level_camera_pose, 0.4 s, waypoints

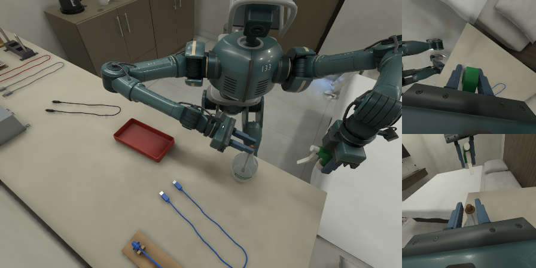R 174 525 385, 91 26 -31, -32 1 -95, 28. L 365 488 300, 1 100 1, -23 1 -97, 33. Base. Camera 704, 2 77 63, 100 -3 0
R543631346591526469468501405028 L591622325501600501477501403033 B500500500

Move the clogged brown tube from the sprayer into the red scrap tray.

R543631346591526469468501405006 L591622325501600501477501403000
